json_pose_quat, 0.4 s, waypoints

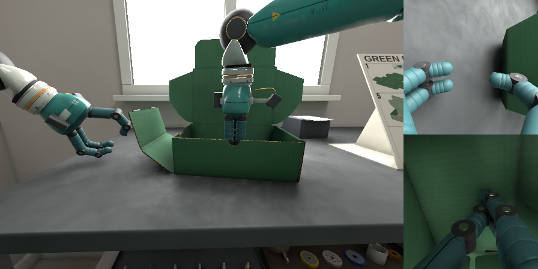R 537 -32 31, 10 -1 -100, -99 11 -10, 0, tips 0 24 142, 12 20 157, -12 18 156. L 543 244 47, 52 -56 -64, -3 -77 64, 42, tips 0 30 130, 12 -29 131, -12 -29 130. Base. Camera 189 9 153, 97 9 -23, 9 -100 0
{"right": {"position": [0.537, -0.032, 0.031], "rotation": [0.032, -0.665, 0.745, -0.037], "gripper": 0.000, "thumb": [0.000, 0.024, 0.142], "index": [0.012, 0.020, 0.157], "middle": [-0.012, 0.018, 0.156]}, "left": {"position": [0.543, 0.244, 0.047], "rotation": [0.334, 0.903, 0.078, 0.259], "gripper": 0.042, "thumb": [0.000, 0.030, 0.130], "index": [0.012, -0.029, 0.131], "middle": [-0.012, -0.029, 0.130]}, "base": [0.000, 0.000, 0.000]}

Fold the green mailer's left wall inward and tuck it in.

{"right": {"position": [0.537, -0.034, 0.018], "rotation": [0.034, -0.664, 0.746, -0.040], "thumb": [0.000, 0.031, 0.137], "index": [0.012, 0.010, 0.156], "middle": [-0.012, 0.016, 0.157]}, "left": {"position": [0.546, 0.214, 0.054], "rotation": [0.333, 0.904, 0.077, 0.258], "gripper": 0.041, "thumb": [0.000, 0.031, 0.130], "index": [0.012, -0.028, 0.131], "middle": [-0.012, -0.028, 0.130]}}
